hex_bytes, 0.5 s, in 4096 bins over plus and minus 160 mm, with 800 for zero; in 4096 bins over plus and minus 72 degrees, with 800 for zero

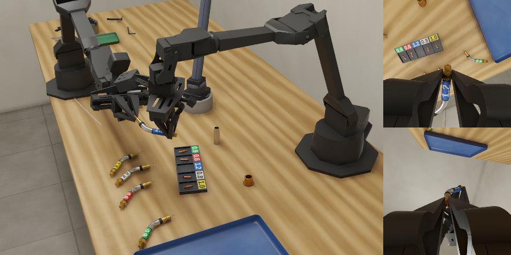R -163 588 988, 47 4 -88, 86 19 47, 5. L -78 589 915, -5 100 4, -26 3 -97, 13. Camera 789, -3 53 84, 100 5 0

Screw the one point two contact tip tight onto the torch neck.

7FE8118007FA803E8DFFF800800800800800800F42
